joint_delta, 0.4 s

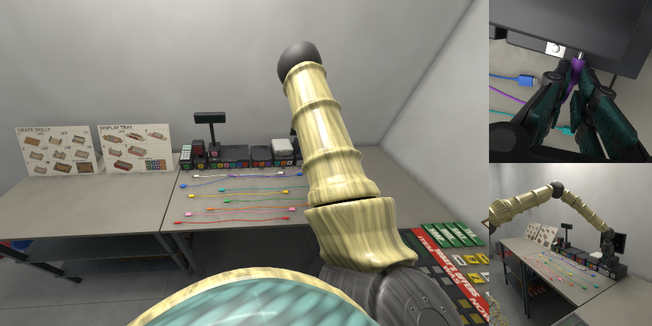R joints 117 18 -49 84 52 -48 -54, 644 -777 134, 5 -2 -100, -41 -91 0, 12. Torso joints 727. Base. Head -27 42. Camera 125 -40 762, 66 -34 -67, -46 -89 0

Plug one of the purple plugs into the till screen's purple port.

R490503501475496489515489 B500500500
